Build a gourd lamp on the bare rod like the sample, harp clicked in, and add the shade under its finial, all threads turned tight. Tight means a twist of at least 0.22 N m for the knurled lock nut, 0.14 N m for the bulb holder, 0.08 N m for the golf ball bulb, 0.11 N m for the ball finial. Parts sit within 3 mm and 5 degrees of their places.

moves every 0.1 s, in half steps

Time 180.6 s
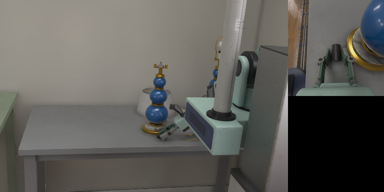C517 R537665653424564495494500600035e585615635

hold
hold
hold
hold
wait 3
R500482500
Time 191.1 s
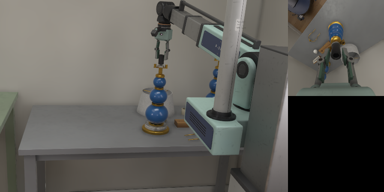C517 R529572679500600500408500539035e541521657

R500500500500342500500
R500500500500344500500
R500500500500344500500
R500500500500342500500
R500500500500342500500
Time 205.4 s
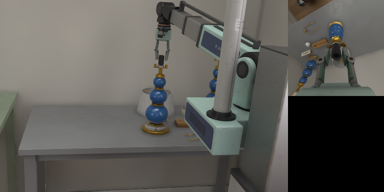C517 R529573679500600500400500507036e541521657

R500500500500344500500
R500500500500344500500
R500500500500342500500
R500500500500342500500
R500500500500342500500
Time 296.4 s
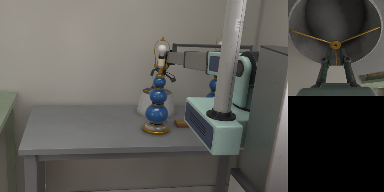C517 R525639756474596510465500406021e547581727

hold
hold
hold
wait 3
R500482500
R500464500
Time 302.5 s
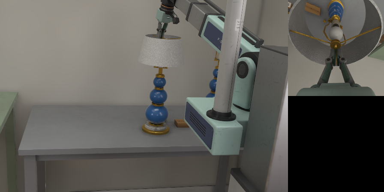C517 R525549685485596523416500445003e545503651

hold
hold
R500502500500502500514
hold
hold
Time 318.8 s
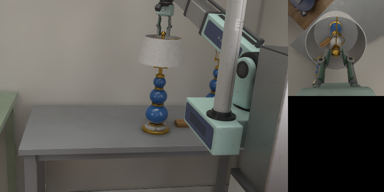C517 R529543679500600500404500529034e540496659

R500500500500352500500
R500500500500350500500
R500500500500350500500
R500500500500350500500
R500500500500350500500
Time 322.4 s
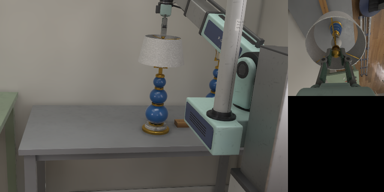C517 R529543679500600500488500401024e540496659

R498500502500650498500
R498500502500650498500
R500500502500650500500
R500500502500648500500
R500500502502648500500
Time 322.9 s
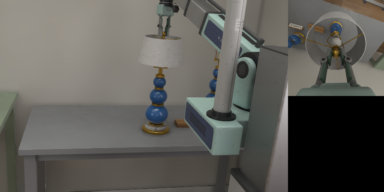C517 R529544679500600500408500461024e540496659

R500500502500648500500
R500500504500650500500
R500500504500650500500
R500500502500650498500
R500500502500650498500
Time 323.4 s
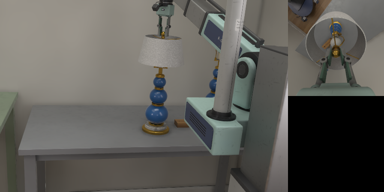C517 R529544679500600500420500560024e540496659

R502500502500650500500
R502500502500650500500
R502500502500648500500
R502500502500648498500
R502500502500650500500
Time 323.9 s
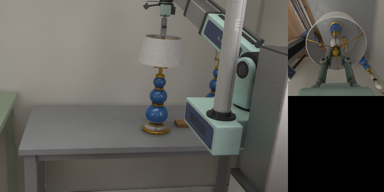C517 R529544679500600500511500599024e540496658

R502500502500650500500
R502500500500642500500
R502500500500602500500
R502500500500558500500
hold
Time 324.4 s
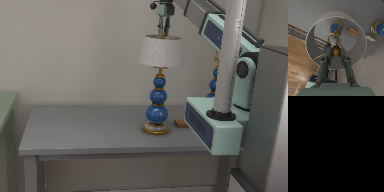C517 R529544679500600500576500565024e540496658

hold
hold
hold
R500500500500500500510
hold
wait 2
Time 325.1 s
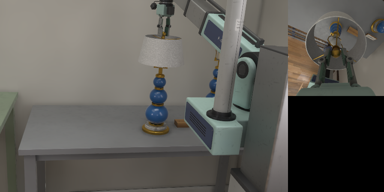C517 R529544679500600500577500563034e540496658

hold
R500500500
R500500500500476500500
R500500500500430500500
R500500500500390500500
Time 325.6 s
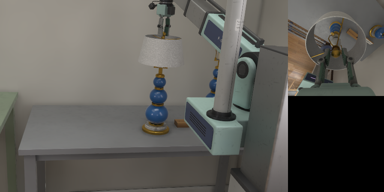C517 R529544679500600500563500578034e540496658

R500500500500364500500
R500500500500356500500
R500500500500352500500
R500500500500352500500
R500500500500352500500
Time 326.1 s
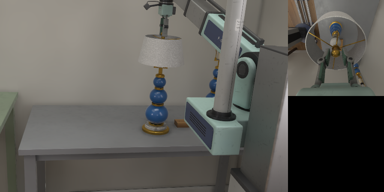C517 R529544679500600500468500595034e540496659

R500500500500350500500
R500500500500350500500
R500500500500350500500
R500500500500352500500
R500500500500352500500
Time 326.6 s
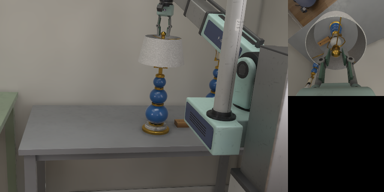C517 R529544679500600500402500519034e540496659

R500500500500352500500
R500500500500350500500
R500500500500350500500
R500500500500350500500
R500500500500352500500
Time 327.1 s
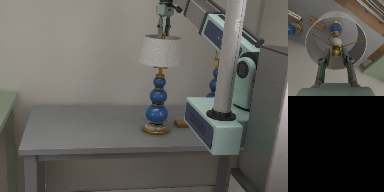C517 R529544679500600500434500425034e540496659

R500500500500352500500
R500500500500350500500
R500500500500350500500
R500500500500350500500
R500500500500352500500
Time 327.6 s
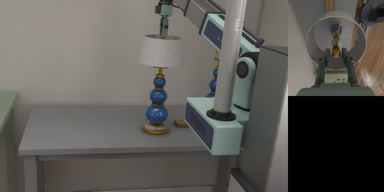C517 R529544679500600500532500405034e540496659

R500500500500352500500
R500500500500352500500
R500500500500350502500
R500500500500350502500
R500500500500350500500
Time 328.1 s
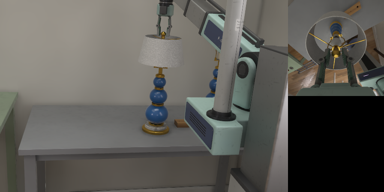C517 R529544679500600500598500480034e540496659

R500500500500376500500
R500500500500420500500
R500500500500462500466
hold
hold
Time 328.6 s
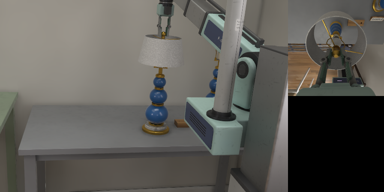C517 R529544679500600500597500525024e540496659

hold
hold
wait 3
R500500500500546500500
R500500500500592500500
R500500500500630500500
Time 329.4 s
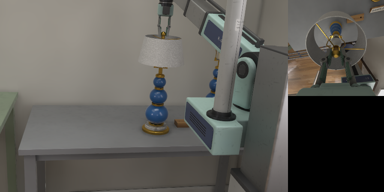C517 R529544679500600500600500496024e540496659

R500500500500642500500
R500500500500648500500
R500500500500648500500
R500500500500650500500
R500500500500650500500
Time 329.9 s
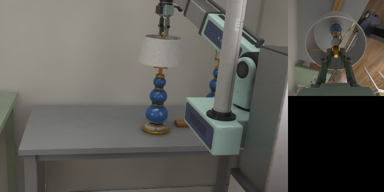C517 R529544679500600500548500412024e540496659

R500500500500650500500
R500500502500648500500
R500500502500648500500
R500500502500648500500
R498500502502650500500
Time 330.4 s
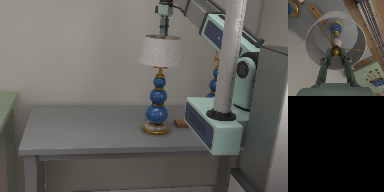C517 R529544679500600499449499414024e540496659

R498500502502650500500
R500500502500650500500
R500500502500650500500
R500500502500650500500
R500500502500648498500
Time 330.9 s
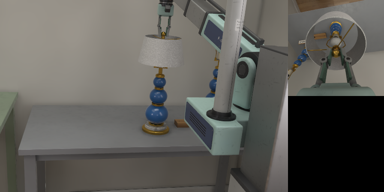C517 R529544679500600500400500502024e540496658

R500500502500648500500
R500500502500648500500
R500500502500650500500
R500500502500650500500
R502500502500650500500
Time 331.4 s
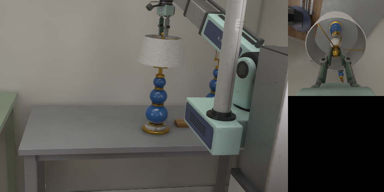C517 R529544679500600500451500587024e540496658

R502500502500650500500
R502500502500650500500
R502500502500650500500
R502500502500648500500
R502500502500642500500
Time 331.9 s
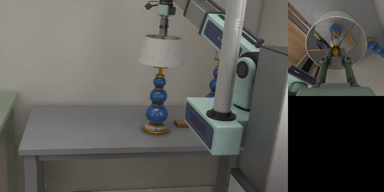C517 R529544679500600500551500586024e540496658

R502500500500602500500
R502500500500558500500
hold
hold
hold
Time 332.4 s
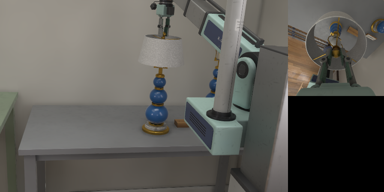C517 R529544679500600500577500564024e540496658

hold
R500500500500500500510
hold
hold
hold
R500500500500476500500
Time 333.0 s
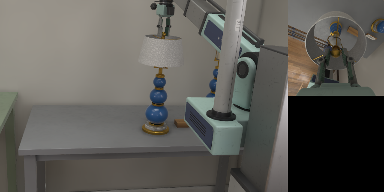C517 R529544679500600500577500563034e540496658

R500500500500430500500
R500500500500390500500
R500500500500364500500
R500500500500356500500
R500500500500352500500
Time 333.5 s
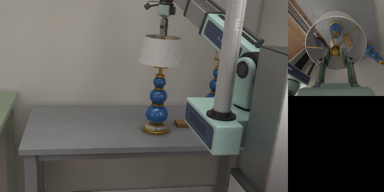C517 R529544679500600500519500598034e540496658

R500500500500352500500
R500500500500352500500
R500500500500350500500
R500500500500350500500
R500500500500350500500
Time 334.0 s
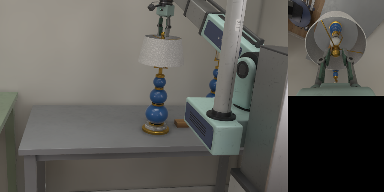C517 R529544679500600500425500566034e540496658

R500500500500352500500
R500500500500352500500
R500500500500352500500
R500500500500350500500
R500500500500350500500
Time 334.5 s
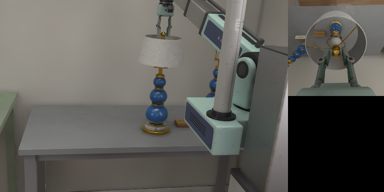C517 R529544679500600500405500468034e540496659

R500500500500350500500
R500500500500352500500
R500500500500352500500
R500500500500352500500
R500500500502350500500
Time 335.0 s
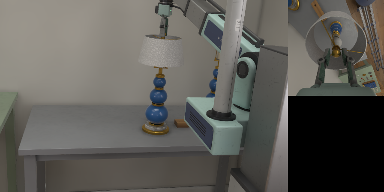C517 R529544679500600500480499402034e540496659

R500500500502350500500
R500500500500350500500
R500500500500350500500
R500500500500352500500
R500500500500352500500
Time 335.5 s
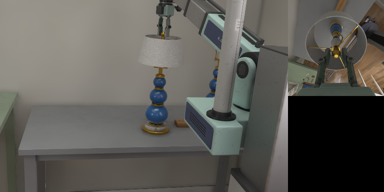C517 R529544679500600500575500434034e540496659

R500500500500352500500
R500500500500350500500
R500500500500376500500
R500500500500420500500
R500500500500462500466
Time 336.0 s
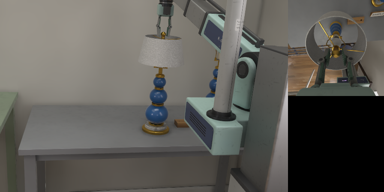C517 R529544679500600500598500519034e540496659

hold
hold
hold
hold
hold
R500500500500546500500
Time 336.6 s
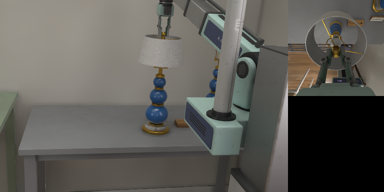C517 R529544679500600500597500525024e540496659

R500500500500592500500
R500500500500630500500
R500500500500642500500
R500500500500646500500
R500500500500648500500
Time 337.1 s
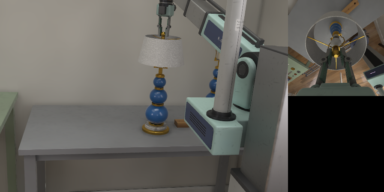C517 R529544679500600500585500448024e540496659

R500500500500650500500
R500502500500650500500
R500500500500650500500
R500500502500648500500
R500500502500648500500
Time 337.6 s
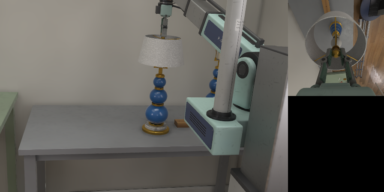C517 R529544679500600500498500400024e540496659

R498500502500648500500
R498500502500650500500
R498502502500650500500
R500500502500650500500
R500500502500650500500
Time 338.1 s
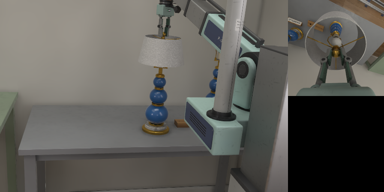C517 R529544679500600500413500451024e540496659

R500500502500650500500
R500500502500650500500
R500500502500648500500
R500502502500648500500
R500500502500648500500
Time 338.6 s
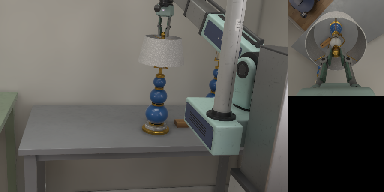C517 R529544679500600500414500551024e540496658

R500500502500650500500
R502500502500650500500
R502500502500650500500
R502500502500650500500
R502502502500650500500
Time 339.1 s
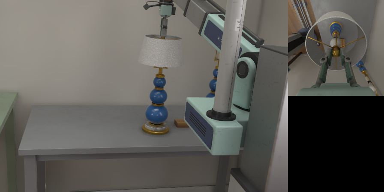C517 R529544679500600500501500600024e540496658

R502500502500650500500
R502500502500642500500
R502500500500602500500
R502500500500558500500
hold
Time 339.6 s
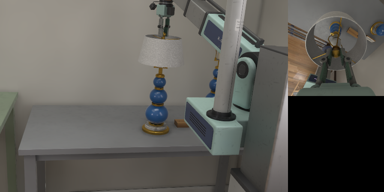C517 R529544679500600500575500566024e540496658

hold
hold
hold
R500500500500500500510
hold
hold
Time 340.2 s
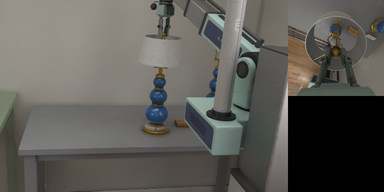C517 R529544679500600500577500563033e540496658

hold
R500500500500474500500
R500500500500430500500
R500500500500390500500
R500500500500366500500
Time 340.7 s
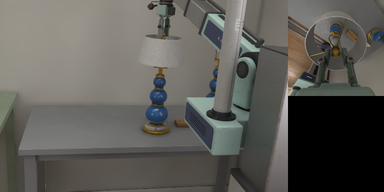C517 R529544679500600500556500583034e540496658

R500500500500356500500
R500500500500352500500
R500500500500350500500
R500500500500350500500
R500500500500350500500
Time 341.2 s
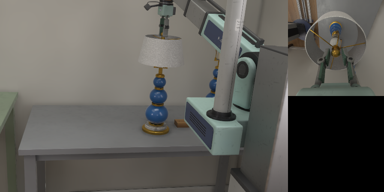C517 R529544679500600500458500591034e540496658

R500500500500352500500
R500500500500352500500
R500500500500352500500
R500500500500350500500
R500500500500350500500
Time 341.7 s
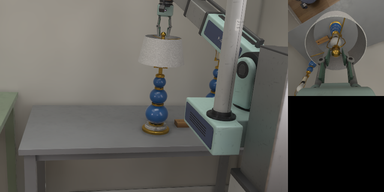C517 R529544679500600500400500509034e540496659

R500500500500350500500
R500500500500352500500
R500500500500352500500
R500500500502352500500
R500500500502350500500
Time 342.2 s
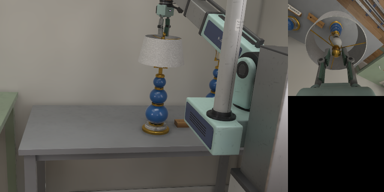C517 R529544679500600500442500419034e540496659

R500500500500350500500
R500500500500350500500
R500500500500350500500
R500500500500352500500
R500500500500352500500
